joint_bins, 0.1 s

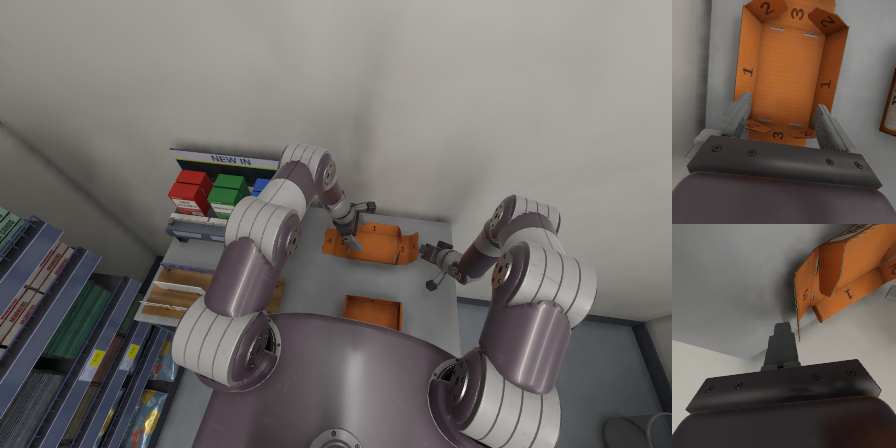R joints 12 64 38 78 -43 -43 36, 509 -178 56, 58 35 -73, -5 92 40, 0. L joints -7 72 15 72 61 28 43, 510 41 71, 5 -42 -91, -100 -5 -4, 87. Torso joints 919. Base. Camera 10 13 930, 52 11 -85, 21 -98 0

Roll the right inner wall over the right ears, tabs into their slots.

128 128 128 128 128 128 128 0 131 129 124 130 111 128 142 255 128 128 128 128
